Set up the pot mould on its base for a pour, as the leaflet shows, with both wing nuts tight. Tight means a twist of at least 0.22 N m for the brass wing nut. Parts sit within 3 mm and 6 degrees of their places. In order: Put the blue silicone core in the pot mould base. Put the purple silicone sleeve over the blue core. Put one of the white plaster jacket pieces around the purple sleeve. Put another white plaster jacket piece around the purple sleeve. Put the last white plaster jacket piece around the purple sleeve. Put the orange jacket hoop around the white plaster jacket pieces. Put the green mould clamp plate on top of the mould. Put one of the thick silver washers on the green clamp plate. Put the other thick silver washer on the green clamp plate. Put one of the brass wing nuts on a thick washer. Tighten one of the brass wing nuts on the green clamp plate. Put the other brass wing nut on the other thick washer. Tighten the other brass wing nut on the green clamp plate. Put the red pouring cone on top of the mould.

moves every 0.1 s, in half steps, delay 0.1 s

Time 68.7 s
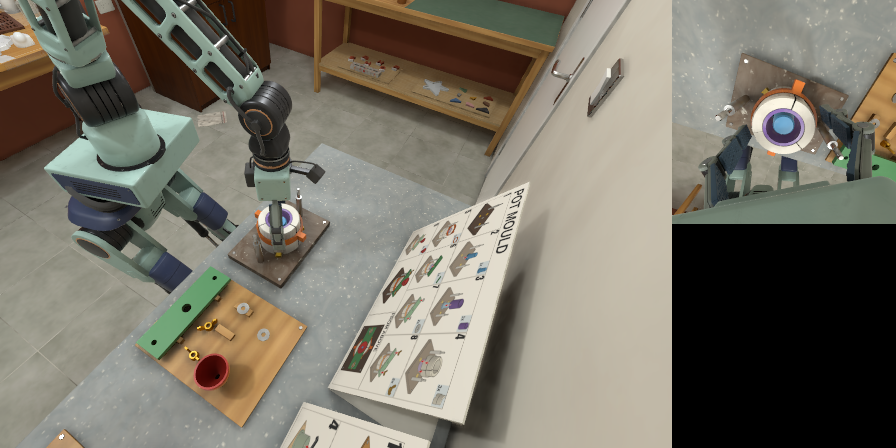C552 R477636361499600501510501400116e414509377

R461448458500472500486
R441460437502460500500
R427478423502450500479
R423494416500446500500
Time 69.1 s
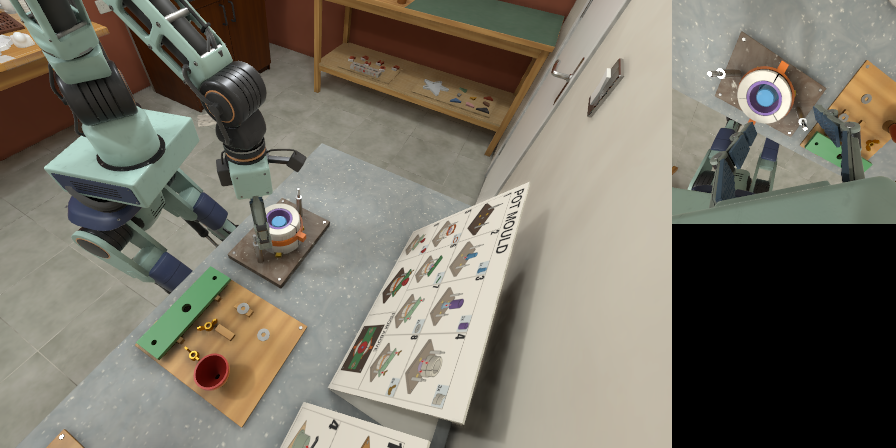C552 R467626351500600501533501406098e404505381

R423504416498444500480
R421514417498444500500e473502474
R424522418500446500500
R430534425500450500500
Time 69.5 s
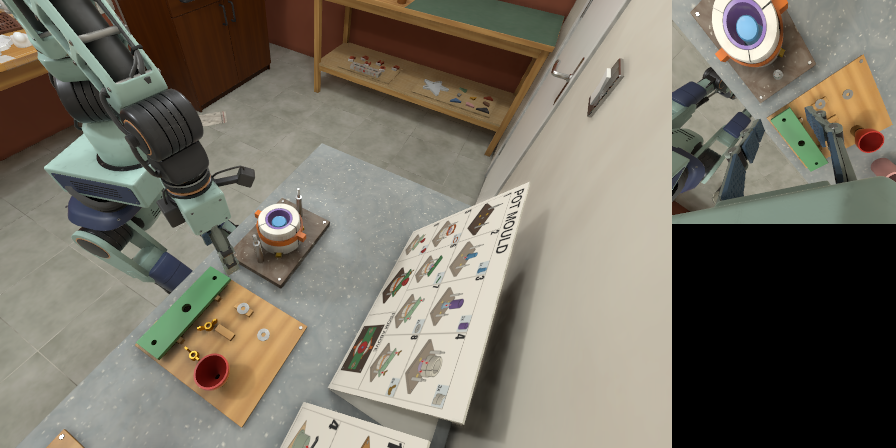C552 R452627335501600501565500424074e397504378

R440544435498456500500
R460546456498470500500
R480540478498484500500
R492524492
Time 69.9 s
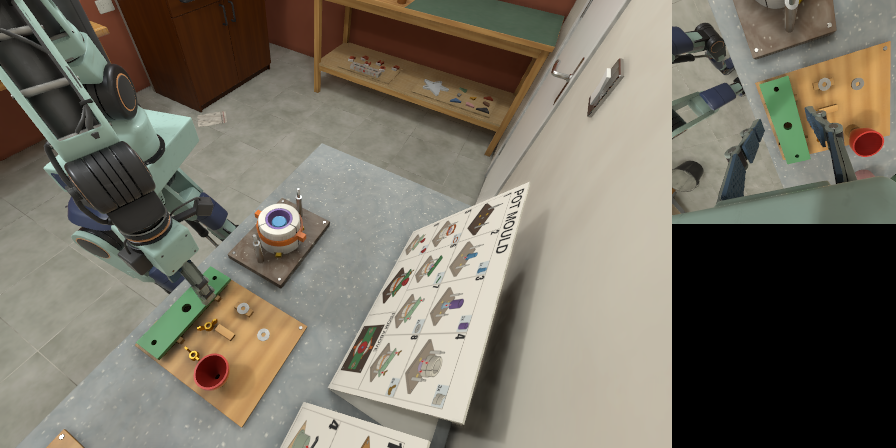C552 R439636321501600501585500448074e394507368

R500506498
hold
hold
R502512501
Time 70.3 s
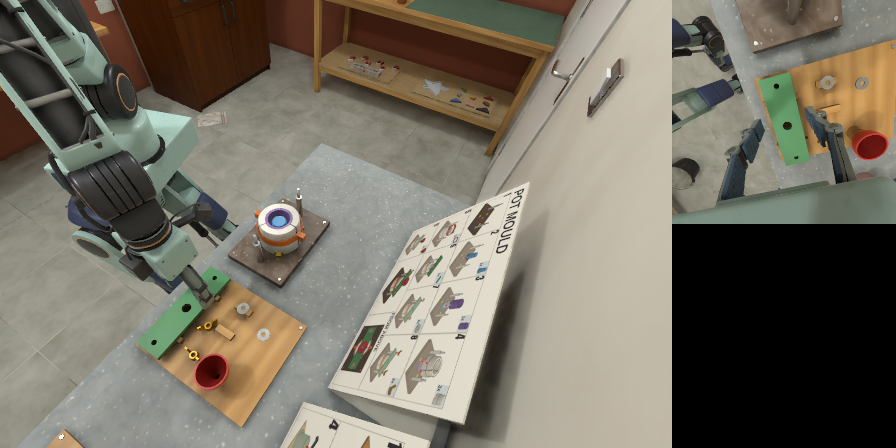C552 R438639320500600500587500450074e394508366

R502524501
R502530501499500502500
R500526500
R500518502
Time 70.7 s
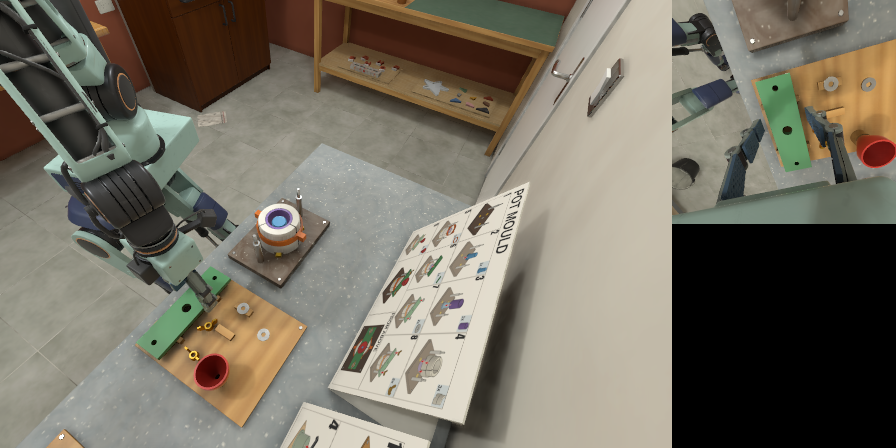C552 R439644320499600500587500450074e396510363

R500512500500500498476
R500506500
R500504500
hold
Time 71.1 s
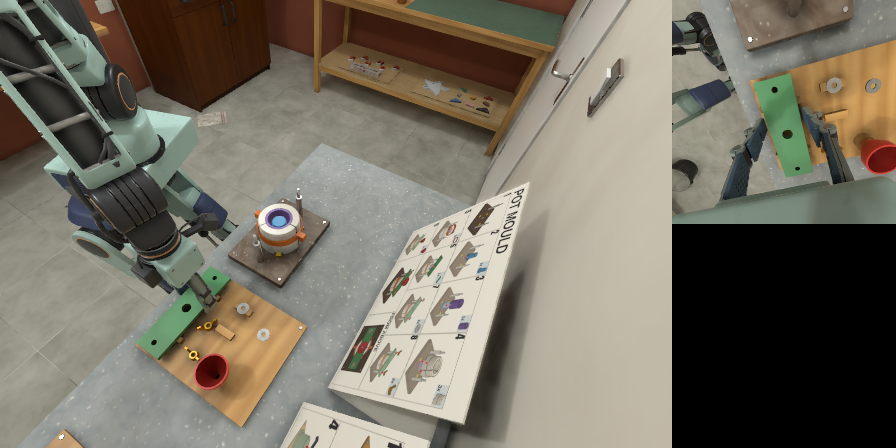C552 R439646320500600500587500450057e396511361

hold
hold
hold
R500482500500500500490
R502458501
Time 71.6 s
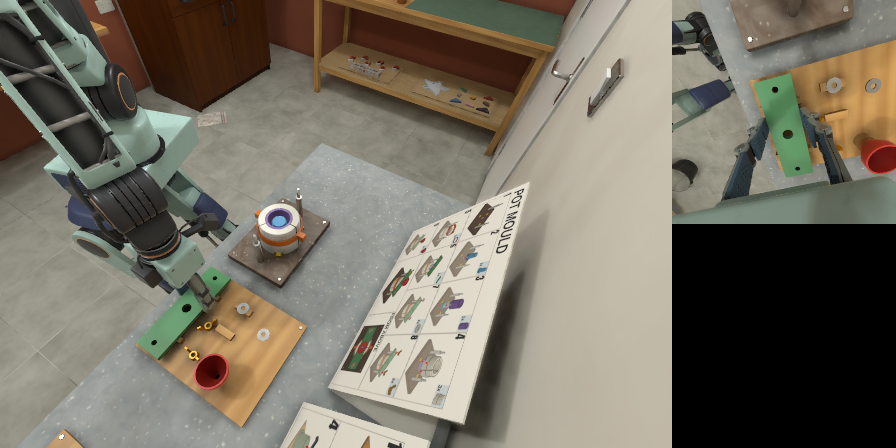C552 R439646320500600500587500450055e396511361

R508426508
R517408520
R534404537
R548412552
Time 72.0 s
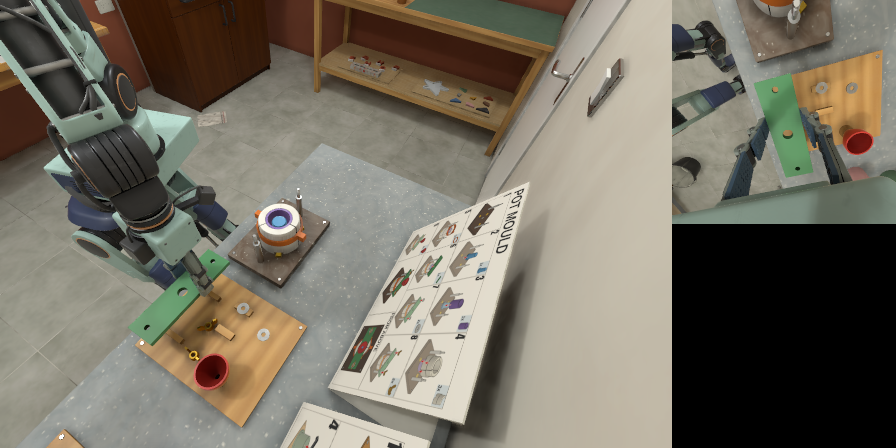C552 R441629323500600499587499450055e394505372

R563430563
R573448570
R581464577
R580478581
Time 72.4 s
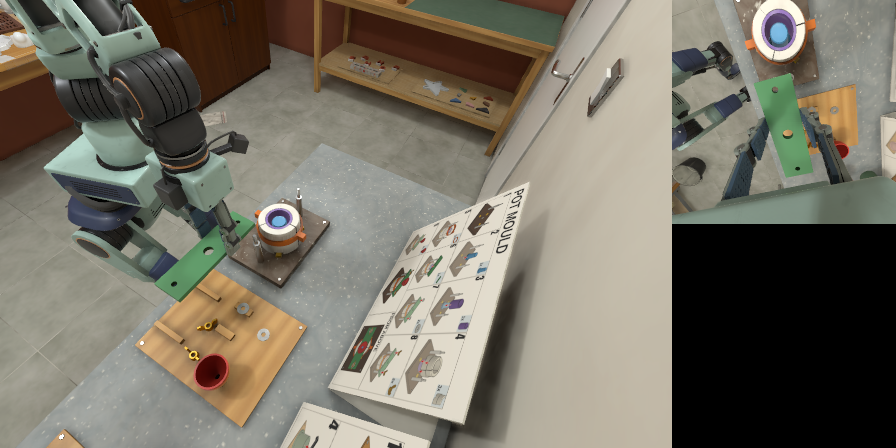C552 R456615337500600499587500450055e394502384

R573490587
R566502589
R563512585
R562522573e533512475
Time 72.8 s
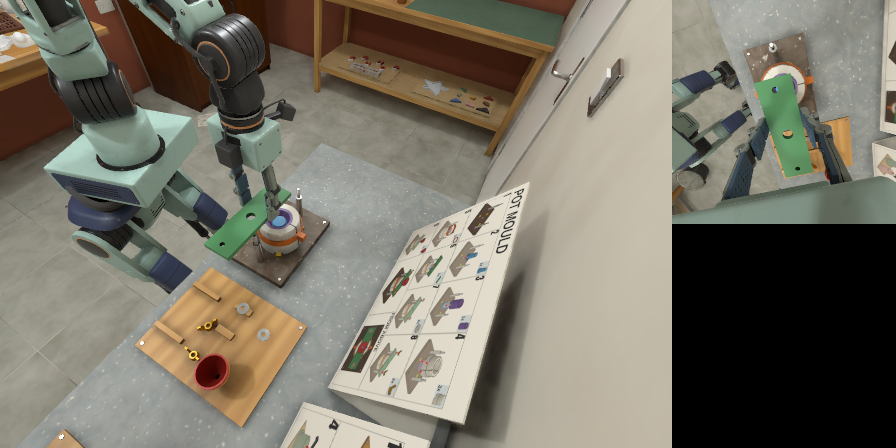C552 R470614354500600499587500450055e399502386

R549528554
R529528532
R512516516
hold
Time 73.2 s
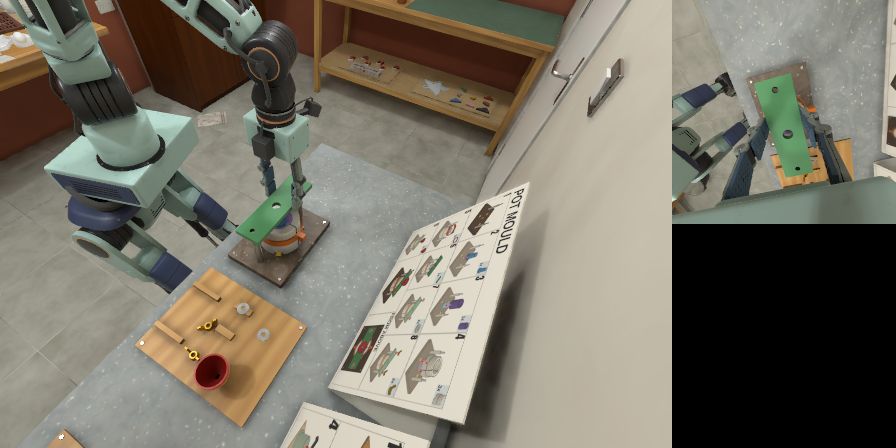C552 R480620367500600500587500450055e406505381

hold
hold
hold
R500500498
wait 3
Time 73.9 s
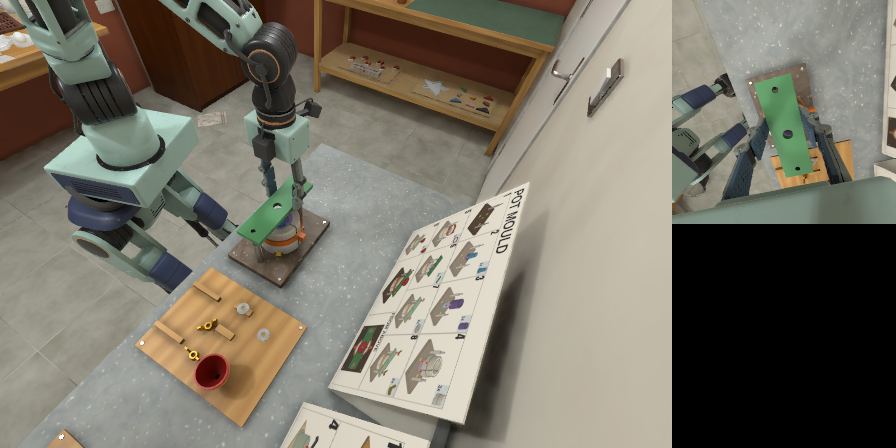C552 R480620367500600500587500450055e406505380

R499508502
R497518505
R499522504
R500520502
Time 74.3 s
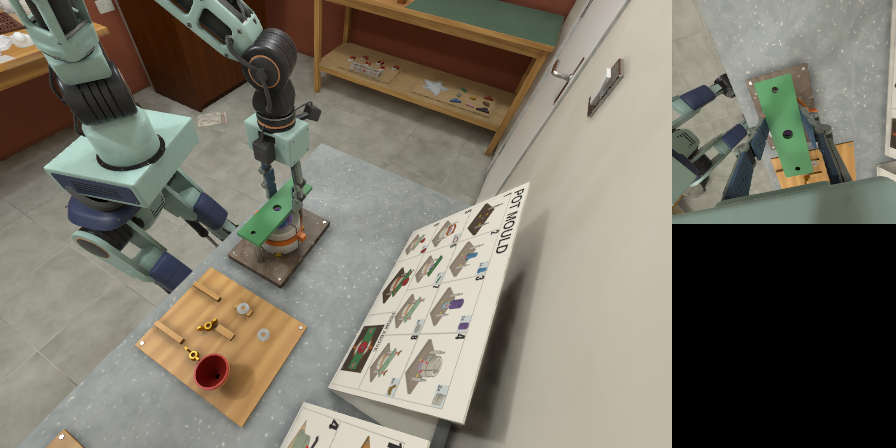C552 R480622367500600500587500450055e406505380

R500520500
R500520500
R500518500
R500516500
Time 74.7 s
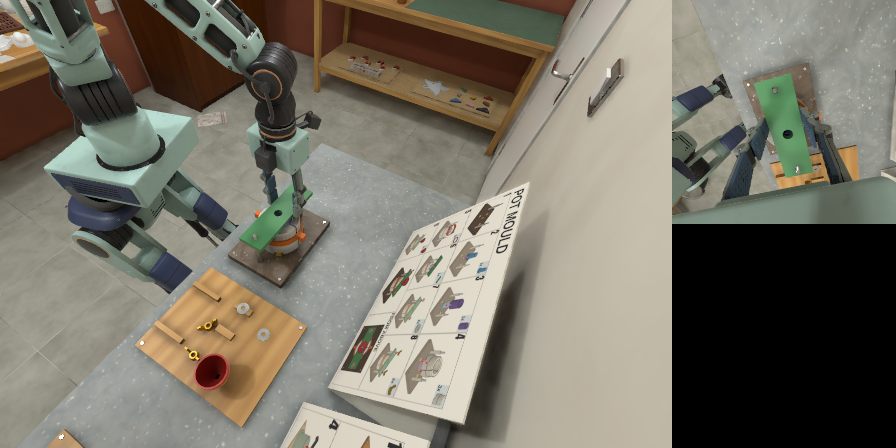C552 R480627367500600500587500450055e409506378

R500510500
hold
hold
R500500500500500502512
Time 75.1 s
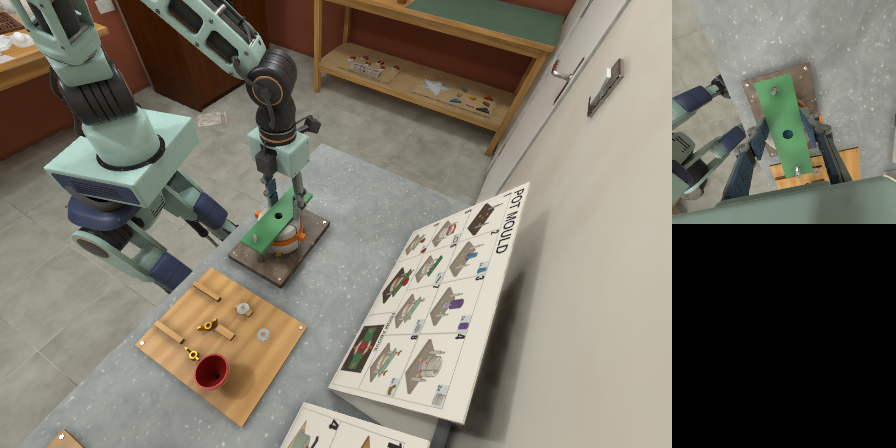C552 R480629367500600500587500450055e410507377

hold
hold
hold
hold
hold
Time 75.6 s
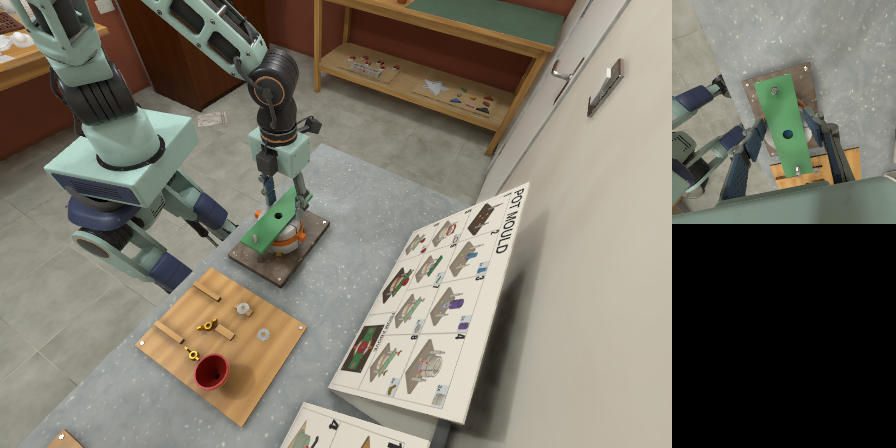C552 R480629367499600500587501450067e410507377

R498484499500502500500
R496466493500508500497
R488456468500528500500
R481458441500550500490
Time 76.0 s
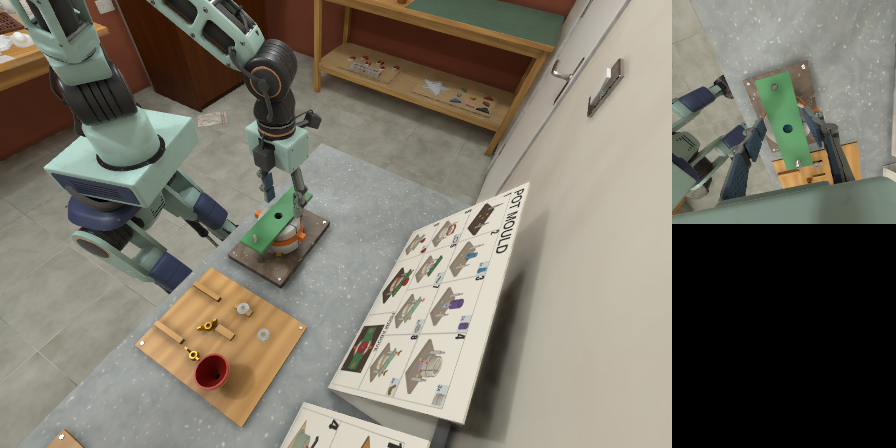C552 R480625367499600500585501448066e408506378

R473468424500566500500
R471480419500574500490
R470492413498578500500
R470502413498576500490
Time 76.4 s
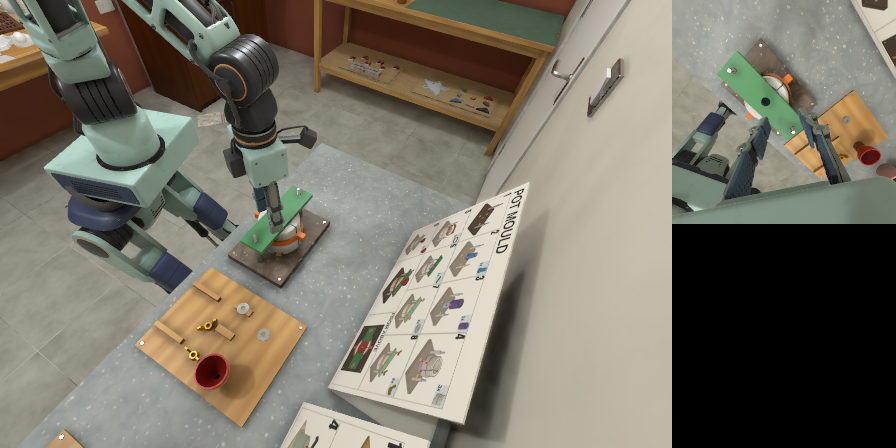C552 R474618349500600500546500411048e404504380

R470512415498576500500
R468522415500576500495
R470536415500576498500
R471554417498574500500e514522449
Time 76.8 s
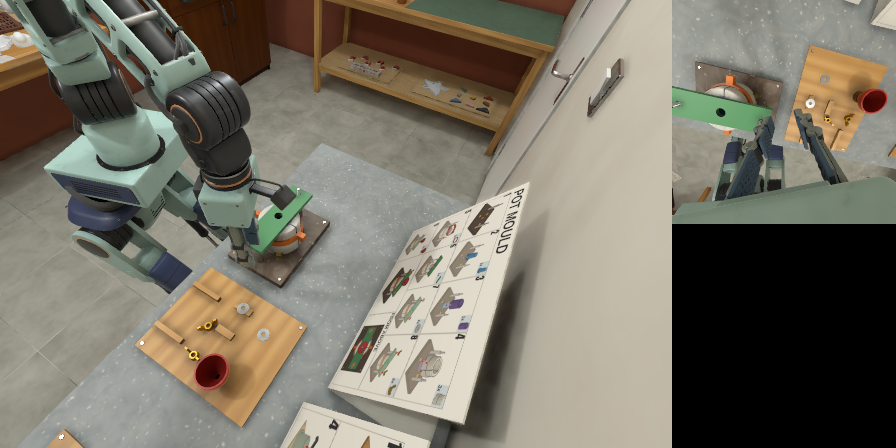C552 R468620333500600501497501400038e404506375

R477572434498558500500
R484582452498542500500
R491570473498524500500
R498550490498508499500
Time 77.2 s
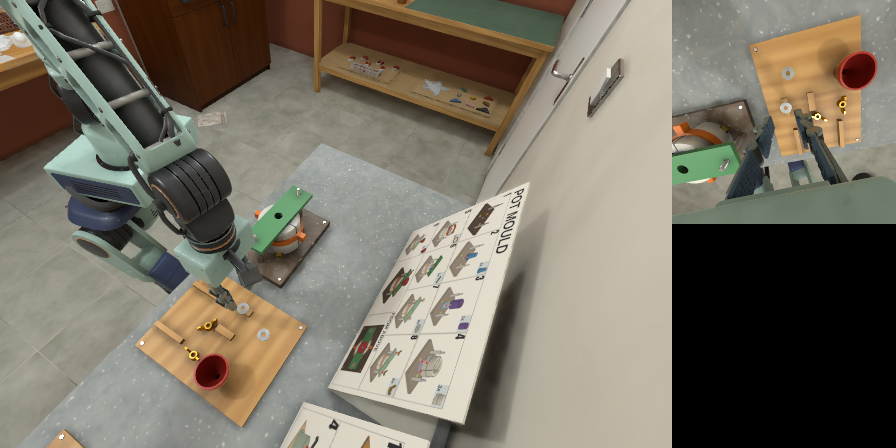C552 R462637317500600501451501413038e409512363

R498526499
hold
hold
hold
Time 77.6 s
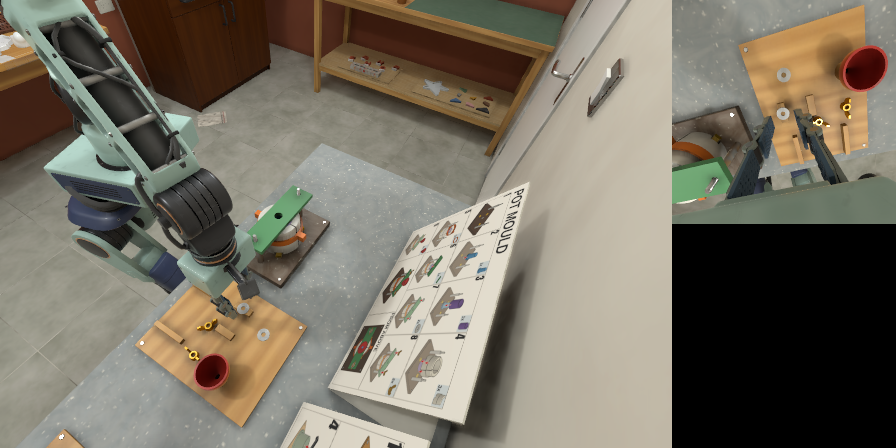C552 R462642316500600500450500414038e411515360

R504510501
R506522500
R504528499
R502526500
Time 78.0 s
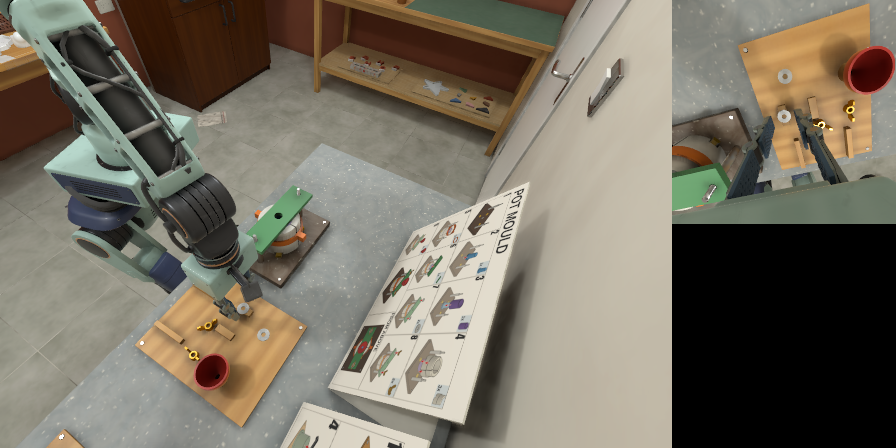C552 R462645316500600500450500414038e412516359

R500518500
R500510500
hold
hold
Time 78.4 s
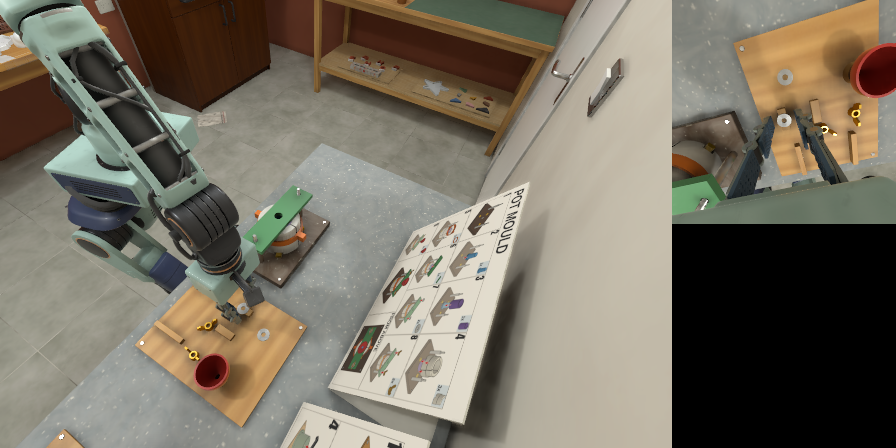C552 R462648316500600500450500413038e413517357

R500500500500500500482
hold
hold
hold
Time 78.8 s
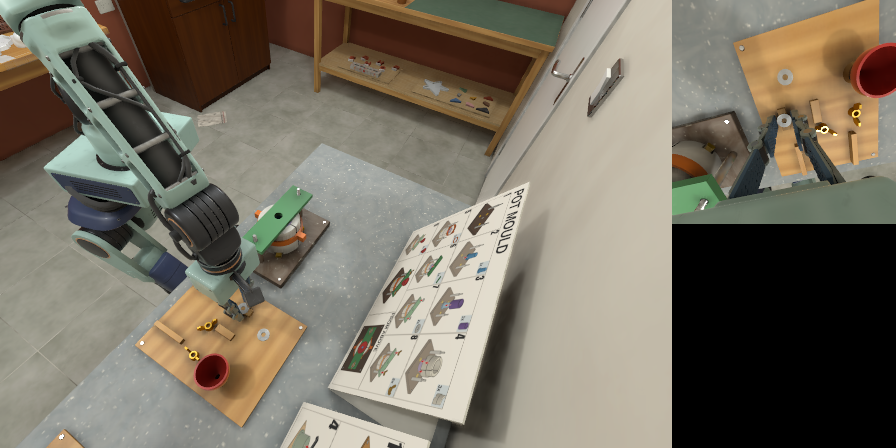C552 R462648316500600500450500413023e413517357

hold
hold
R500480502500500500495
R501454504
R501424514500504500500
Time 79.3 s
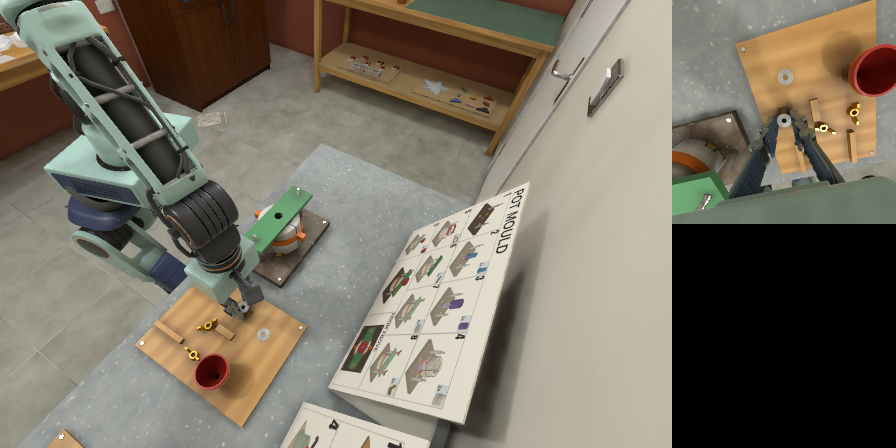C552 R463647316500600500450500414023e413517358

R505408528500506502500
R509404553500510502500
R515416575500516502500
R515440593500518502500
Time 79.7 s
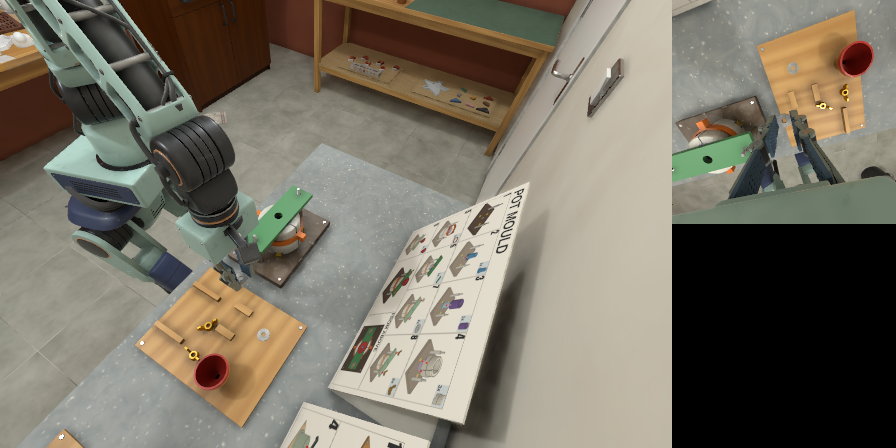C552 R464628323500600499446500416023e407509370

R517466599502518501500
R513492577502516500500
R508508549502510500500
R504510524
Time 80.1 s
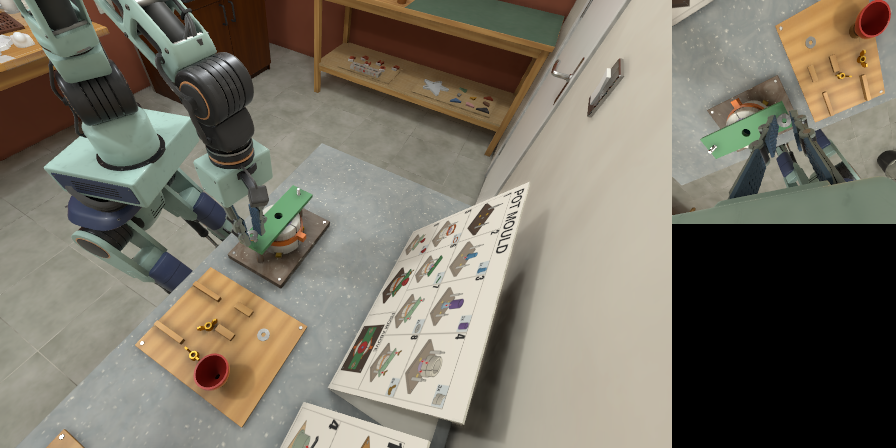C552 R467620343500600499435499424023e404504383

R502504508502502500500
hold
hold
R498510499500500502500
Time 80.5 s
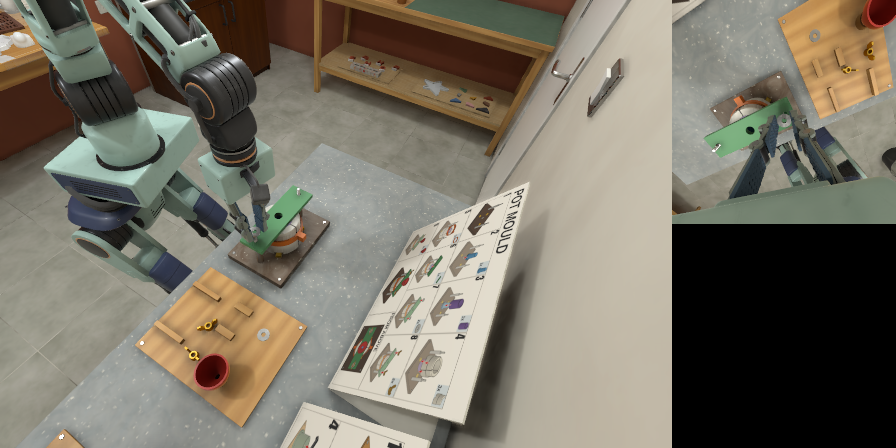C552 R468621345500600500434500425023e404504383

R497518497
R500520498
R500518500
R500516500498500500500
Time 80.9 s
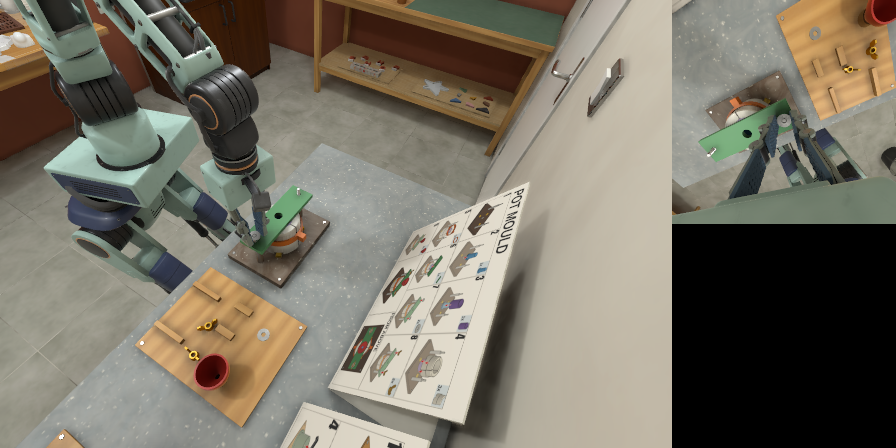C552 R467624345499600501434500425023e405504381

R500514500
R500508500
hold
hold
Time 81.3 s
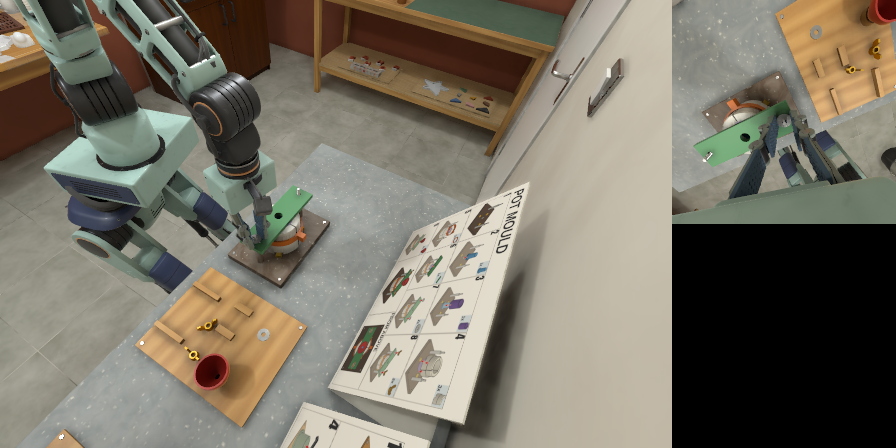C552 R467627344499600500434499425023e407505381

R500500500500500500511
hold
hold
hold
hold
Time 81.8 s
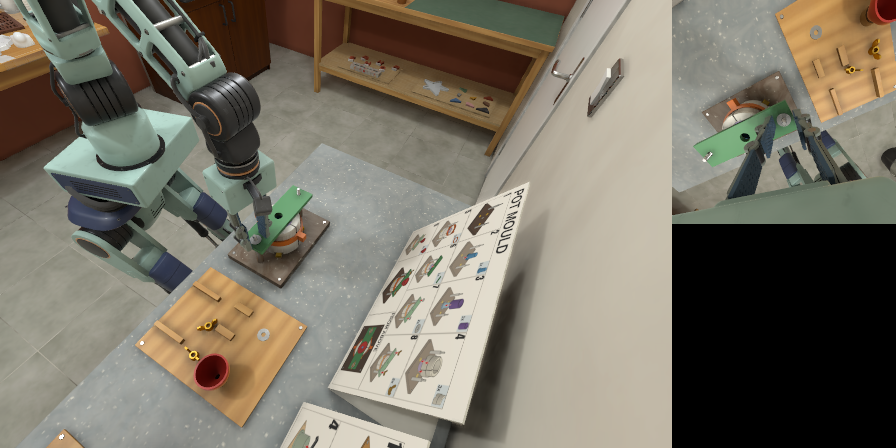C552 R467627344499600500434499425034e407505381

hold
R501484498
R501466489
R506464459500502500500
R513476429500504500503e507514463
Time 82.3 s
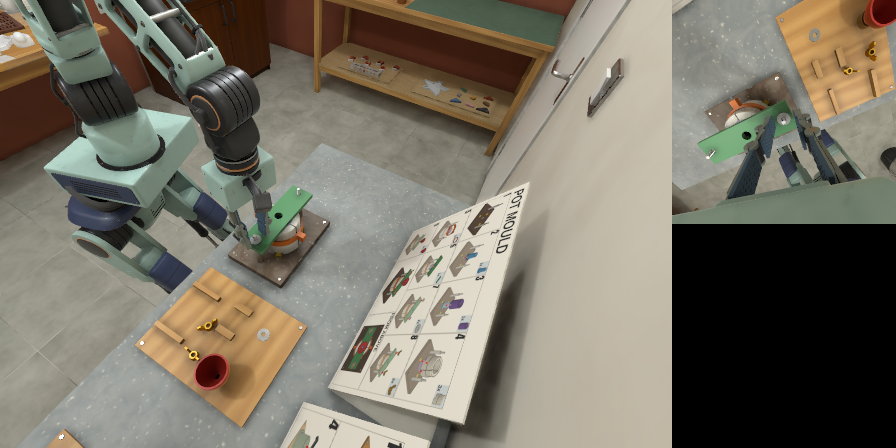C552 R467623344499600500434499425034e405504382

R517500403502504500500
R517520395502504500500
R517540395500504498500
R516556401498506499500
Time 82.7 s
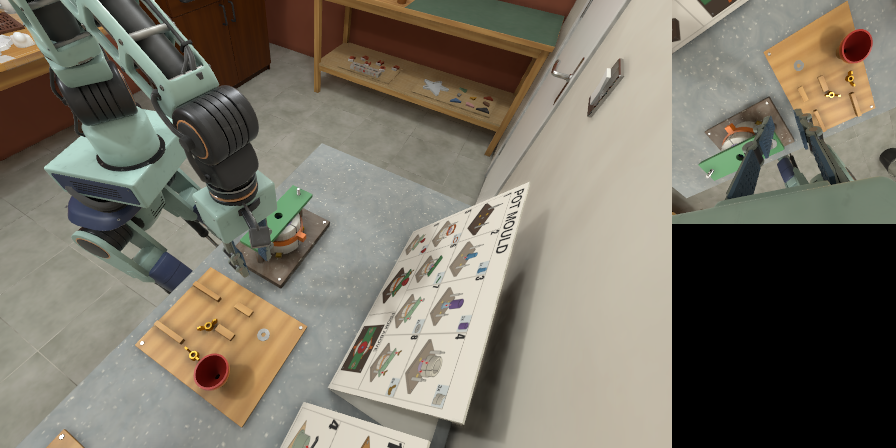C552 R470621327499600501432500427037e410510370

R514570418
R513578435498502499500
R507568463
R502548485
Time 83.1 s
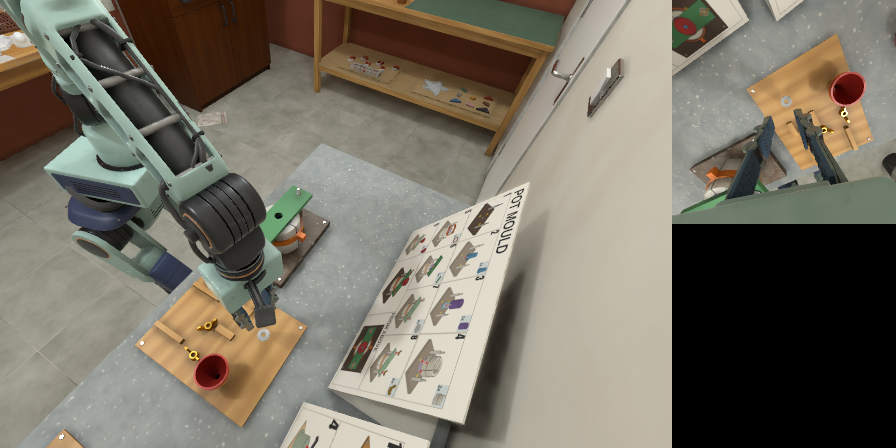C552 R473634308499600501430500429037e418521355

R501526498
hold
hold
hold
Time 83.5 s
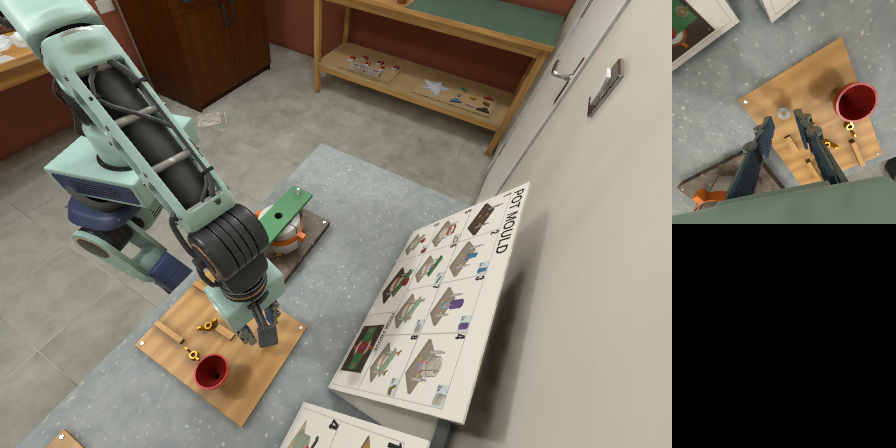C552 R474643304500600500429500429037e420524352

hold
R501510498500502500500
R501522498
R501528498
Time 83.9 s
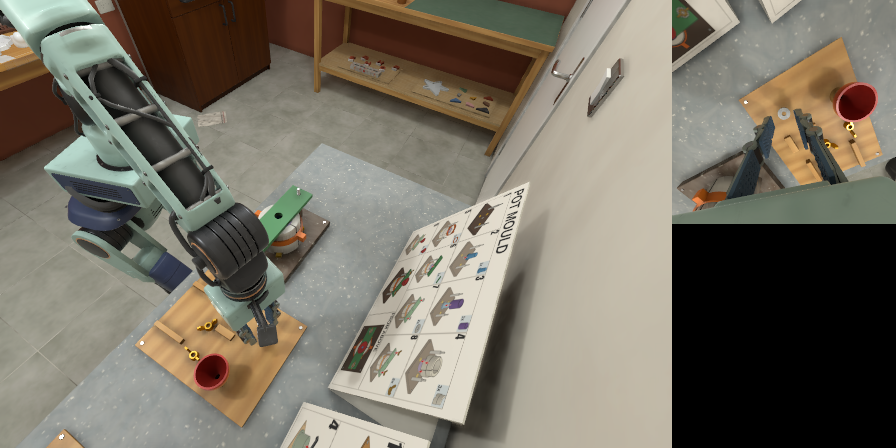C552 R474644304500600500429500430037e420524352

R500526500500500498500
R500518500
R500510500
hold
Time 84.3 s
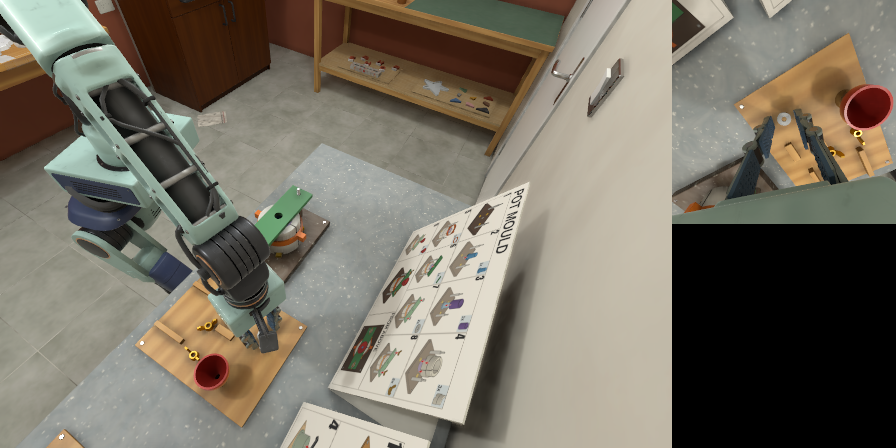C552 R474649304501600500429500430037e421526350

R500502500
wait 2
R500502500
R500504500
R500506500
hold
R500506500500500502490
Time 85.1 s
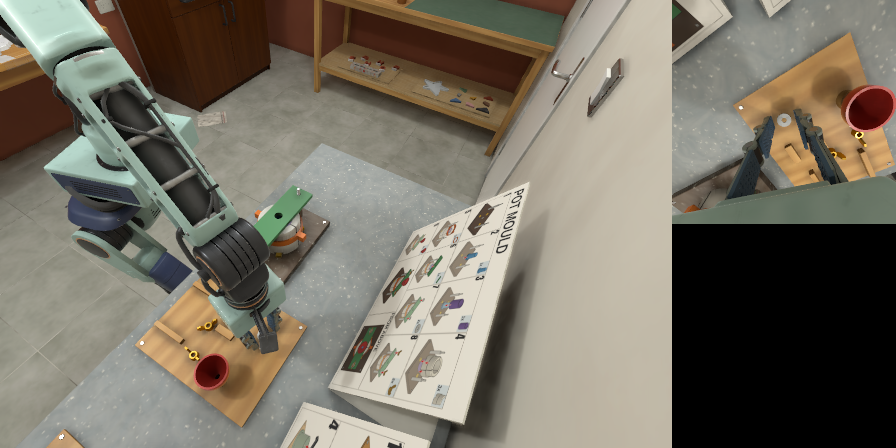C552 R474650304501600500429500430037e421527350

R500506500500500502490
R500506500500500500490
R498506499500500500491
hold
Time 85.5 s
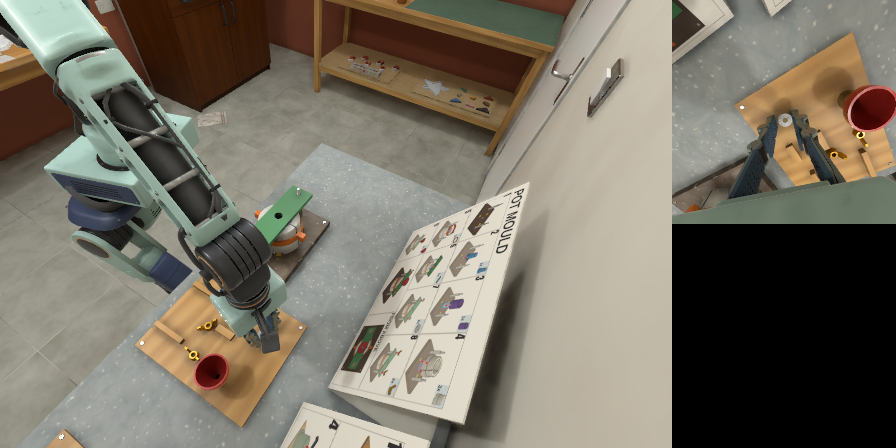C552 R474650304501600500429501430025e422527350

hold
hold
R500506500500500500496
hold
hold
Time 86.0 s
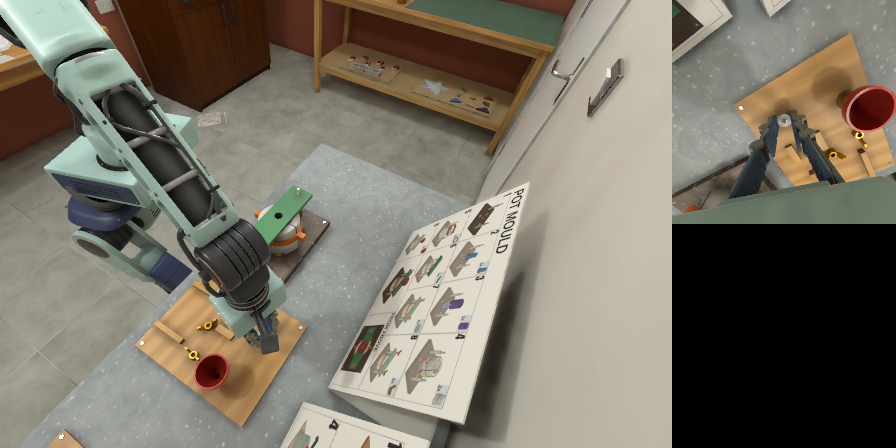C552 R474650304501600500429500430022e421527350

R500488500
R499466504
R502436516500502500500
R506418532
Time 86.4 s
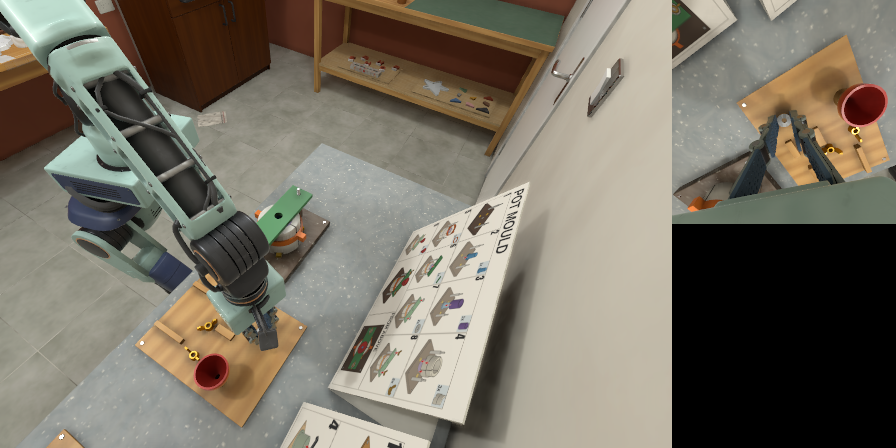C552 R474645304501600500429501430022e420525351

R509418553500504502500
R513426575500506502500
R517440591500508502500
R516452597500508500500
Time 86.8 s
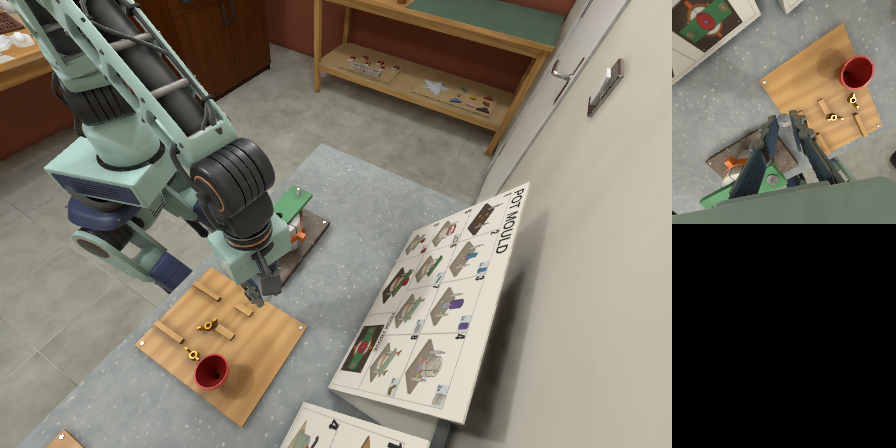C552 R477628318500600499426500433022e416515363

R517464601502508500500
R518472605502506501500
R519480607502508501500
R519486609500508500500
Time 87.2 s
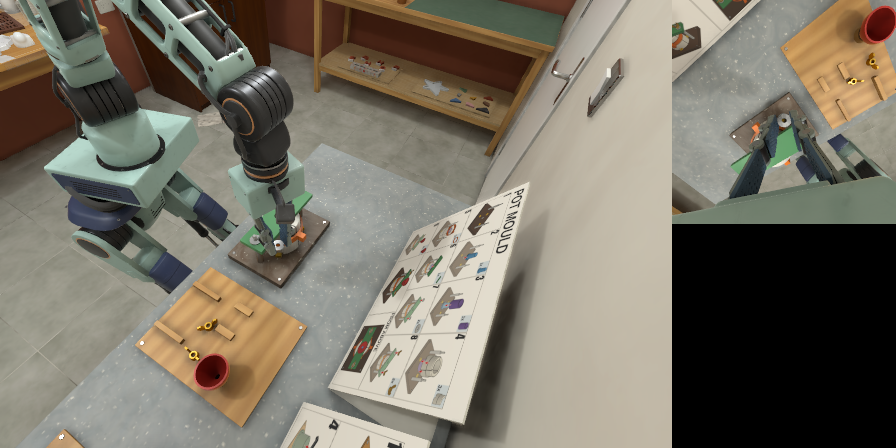C552 R481620340500600500422500437022e413508376

R519490609500508500500
R519496609502508500500
R518502605502508501500
R516506595502506501500
